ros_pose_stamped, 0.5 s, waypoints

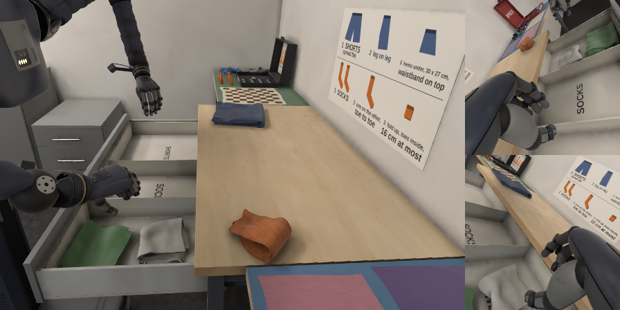R 395 -259 207, 24 40 -88, 63 63 46, 37, tips 15 11 124, 15 82 125, 6 43 74, -10 40 66, -21 39 59. L 373 248 245, 10 -24 -97, -37 89 -26, 25, tips 15 -26 125, 21 -67 126, 4 -67 126, -13 -67 122, -27 -70 109. Base. Camera 567 -874 624, 11 89 -45, 99 -10 4
right_pose: {position: {x: 0.3947, y: -0.2591, z: 0.2074}, orientation: {x: 0.358, y: 0.902, z: 0.238, w: 0.038}}
right_gripper: {position: 0.0372}
right_thumb: {thumb_x: 0.0148, thumb_y: 0.0106, thumb_z: 0.1243}
right_index: {index_x: 0.0151, index_y: 0.0825, index_z: 0.1252}
right_middle: {middle_x: 0.0057, middle_y: 0.0432, middle_z: 0.0744}
right_ring: {ring_x: -0.0097, ring_y: 0.0404, ring_z: 0.0659}
right_little: {little_x: -0.0210, little_y: 0.0390, little_z: 0.0595}
left_pose: {position: {x: 0.3732, y: 0.2485, z: 0.2453}, orientation: {x: -0.192, y: 0.973, z: -0.128, w: 0.025}}
left_gripper: {position: 0.0253}
left_thumb: {thumb_x: 0.0153, thumb_y: -0.0265, thumb_z: 0.1246}
left_index: {index_x: 0.0208, index_y: -0.0667, index_z: 0.1256}
left_middle: {middle_x: 0.0040, middle_y: -0.0667, middle_z: 0.1256}
left_ring: {ring_x: -0.0126, ring_y: -0.0673, ring_z: 0.1217}
left_little: {little_x: -0.0271, little_y: -0.0696, little_z: 0.1094}
base: {forward: 0.0000, left: 0.0000, turn_left: 0.000}

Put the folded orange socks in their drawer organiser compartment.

right_pose: {position: {x: 0.4674, y: -0.2641, z: 0.2161}, orientation: {x: 0.585, y: 0.769, z: 0.217, w: 0.141}}
right_gripper: {position: 0.0375}
right_thumb: {thumb_x: 0.0149, thumb_y: 0.0104, thumb_z: 0.1243}
right_index: {index_x: 0.0151, index_y: 0.0826, index_z: 0.1252}
right_middle: {middle_x: 0.0057, middle_y: 0.0432, middle_z: 0.0745}
right_ring: {ring_x: -0.0098, ring_y: 0.0405, ring_z: 0.0651}
right_little: {little_x: -0.0207, little_y: 0.0389, little_z: 0.0595}
left_pose: {position: {x: 0.3731, y: 0.2484, z: 0.2454}, orientation: {x: -0.192, y: 0.973, z: -0.128, w: 0.025}}
left_gripper: {position: 0.0256}
left_thumb: {thumb_x: 0.0150, thumb_y: -0.0259, thumb_z: 0.1242}
left_index: {index_x: 0.0207, index_y: -0.0667, index_z: 0.1256}
left_ring: {ring_x: -0.0127, ring_y: -0.0674, ring_z: 0.1217}
left_little: {little_x: -0.0271, little_y: -0.0698, little_z: 0.1095}
base: {forward: -0.0001, left: 0.0000, turn_left: 0.000}
